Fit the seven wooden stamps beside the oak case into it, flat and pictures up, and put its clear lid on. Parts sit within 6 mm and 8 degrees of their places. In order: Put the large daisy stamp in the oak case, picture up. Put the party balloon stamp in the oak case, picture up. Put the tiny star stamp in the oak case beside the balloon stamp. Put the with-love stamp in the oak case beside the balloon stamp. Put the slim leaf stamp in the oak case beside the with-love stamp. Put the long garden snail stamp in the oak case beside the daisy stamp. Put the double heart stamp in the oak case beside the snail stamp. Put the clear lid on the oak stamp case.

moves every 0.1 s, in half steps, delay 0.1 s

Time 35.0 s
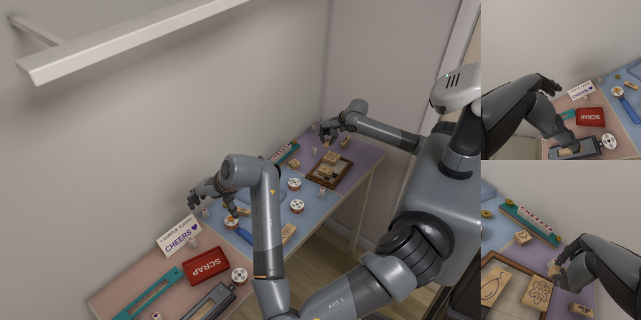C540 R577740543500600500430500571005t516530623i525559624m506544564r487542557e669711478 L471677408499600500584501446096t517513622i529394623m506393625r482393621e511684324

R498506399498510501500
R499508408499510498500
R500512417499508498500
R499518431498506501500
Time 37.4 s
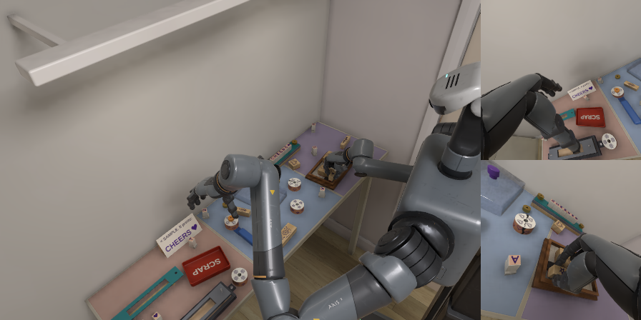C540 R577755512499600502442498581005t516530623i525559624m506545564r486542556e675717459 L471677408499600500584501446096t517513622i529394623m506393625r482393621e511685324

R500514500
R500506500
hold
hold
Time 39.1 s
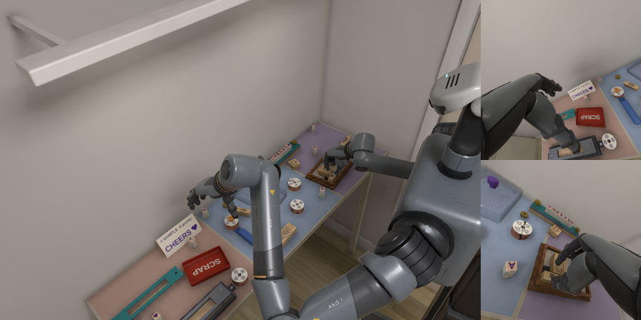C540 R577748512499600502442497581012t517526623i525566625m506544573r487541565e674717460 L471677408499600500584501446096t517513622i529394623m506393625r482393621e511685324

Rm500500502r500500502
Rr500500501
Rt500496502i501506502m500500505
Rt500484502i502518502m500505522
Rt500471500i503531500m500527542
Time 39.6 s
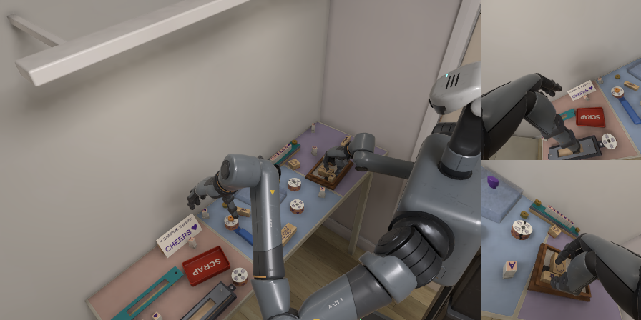C540 R577748512499600502442498581021t517521625i526574627m506543583r487541566e674717460 L471677408499600500584501446096t517513622i529394623m506393625r482393621e511685324

Rt500468497i503531497m500552542
Rt500476496i502519497m500552525
Ri501510497m500537507
Rt500495499m500518500
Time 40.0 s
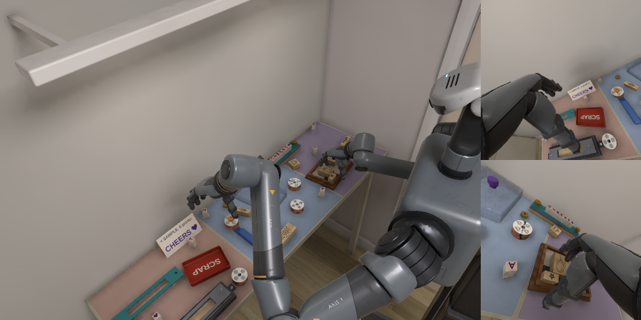C540 R577748512499600502442498581096t517489622i529604624m506599625r487541566e674717460 L471677408499600500584501446096t517513622i529394623m506393625r482393621e511685324

hold
Ri500501500
hold
R502492503t500511502i499489502m500494500
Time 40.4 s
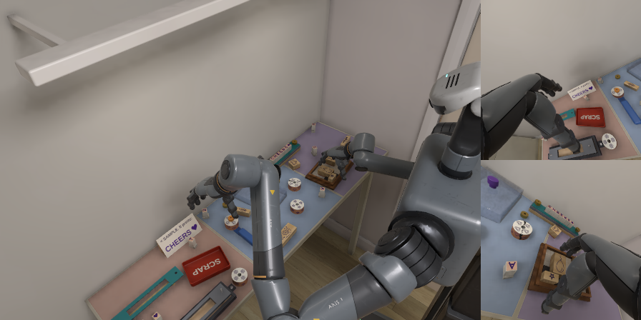C540 R577748512499600502442498581096t517487622i529607623m506607624r487541566e674717460 L471677408499600500584501446096t517513622i529394623m506393625r482393621e511685324

R505478509500498500500i498483502m500489500
R509470520500496500500t500512501m500487500
R517472536499496498500t500512500i499490500m500488500
R523476551499494498500t500511500i499490500m500488501
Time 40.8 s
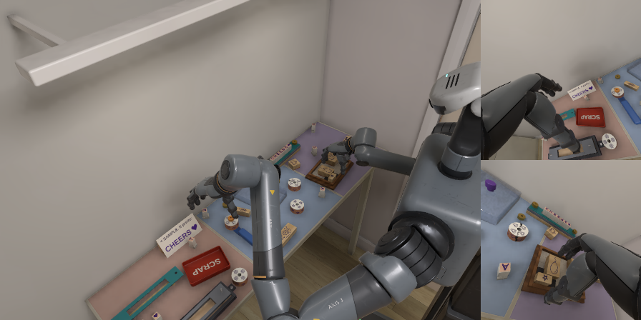C540 R579743516499600502440498580073t517502624i527589625m506593624r487541566e675716463 L471677408499600500584501446096t517513622i529394623m506393625r482393621e511685324

R529482564500492500500t500512500i499490500m500488500
R533490576500490500500t500512500i499490500m500488500
R538494584500488500500t500511500i499494500m500488500e518470531
R542496591500488500500i499495500m500495500
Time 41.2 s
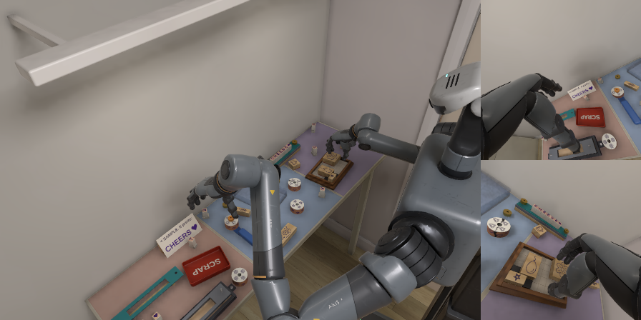C540 R586740532500600501434499575045t517516624i526577625m506578625r487541566e678711469 L471677408499600500584501446096t517513622i529394623m506393625r482393621e511685324

R543498593500488500500t500502500i500496500m500496500
R541498594500486500500t500499500i500498500
R540498592500486500500t500504499i500496499m500495499r500500499
R540498592501488502500t500501500i500499500m500499500r500500501
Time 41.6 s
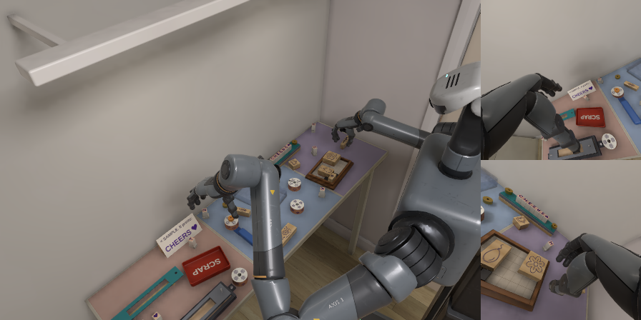C540 R595740553500600500426500568038t517519624i526573625m506573625r487541566e679704478 L471677408499600500584501446096t517513622i529394623m506393625r482393621e511685324

R540502592501488502500t500501500
R540508588500488500500i500501500r500500501
R538518580500490500500
R529530564500492500500
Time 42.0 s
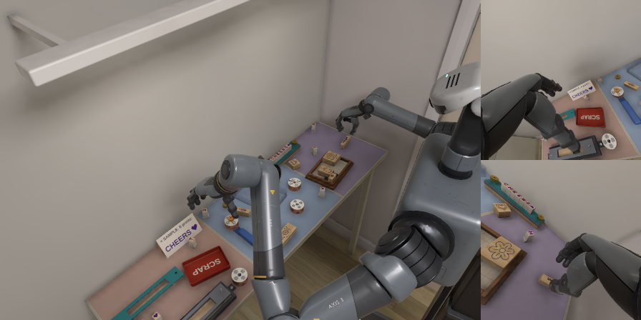C540 R604742572499600500421500561036t517520624i526573625m506573625r487541567e676699487 L471677408499600500584501446096t517513622i529394623m506393625r482393621e511685324

R519542544502494499500
R513548525502496499500
R505548509
R501536502502498499500
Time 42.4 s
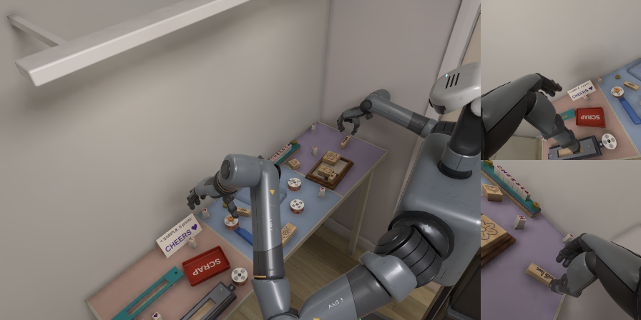C540 R607752578500600499418500558036t517520624i526573625m506573625r487541567e671700489 L471677408499600500584501446096t517513622i529394623m506393625r482393621e511684324

R500516500
R500504500500500500500
hold
hold
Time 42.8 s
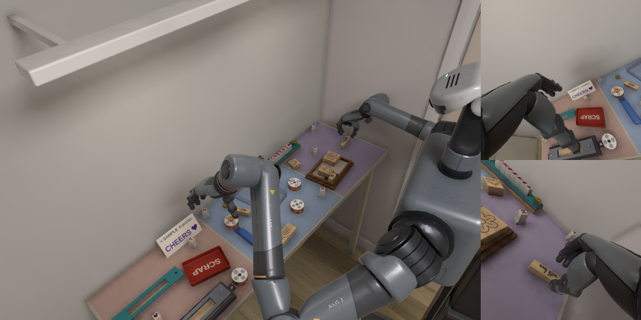C540 R607755579500600500418500557036t517520624i526573625m506573625r487541567e670701489 L471677408499600500584501446096t517513622i529394623m506393625r482393621e511684324

R501512497t500505500i500495500m500495500
R500526496499502498500
R498532497t500505500i500495500m500495500
R497528499t500504500i500495500m500495500
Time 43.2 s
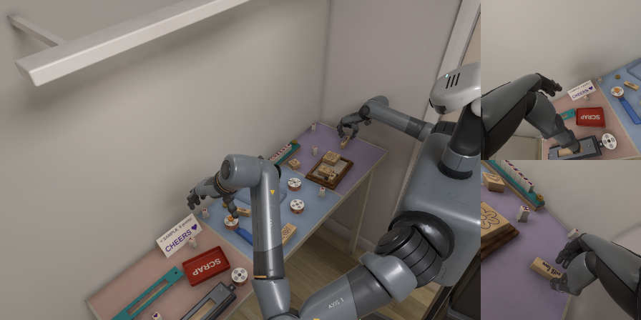C540 R607759578501600499419501558027t517525624i525568625m506568625r487541567e669702489 L471677408499600500584501446096t517513622i529394623m506393625r482393621e511684324

R500520500t500504500i500495500m500495500
R500512500t500504500i500495500m500495500
Rt500504500i500495500m500495500
Rt500505500i500495500m500495500
